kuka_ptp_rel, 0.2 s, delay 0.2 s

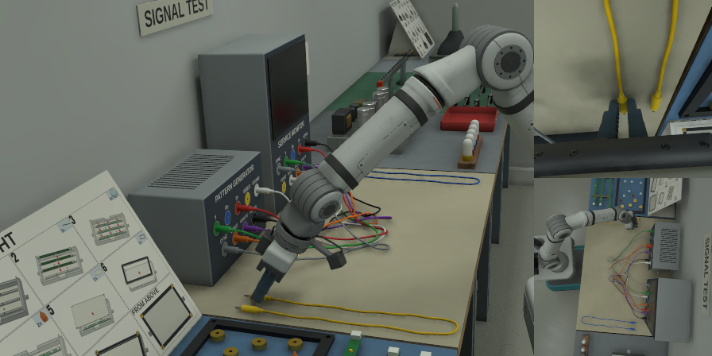R joints -24 28 100 -32 30 57, 662 204 17, 50 -7 -86, 14 99 1, 11. Torso joints 259. Camera 380 1316 631, 21 -92 -33, -98 -20 -7

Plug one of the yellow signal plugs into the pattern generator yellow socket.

PTP_REL {A1 0.28, A2 -1.58, A3 -0.95, A4 2.26, A5 2.07, A6 -2.84}
GRIP(0.0)
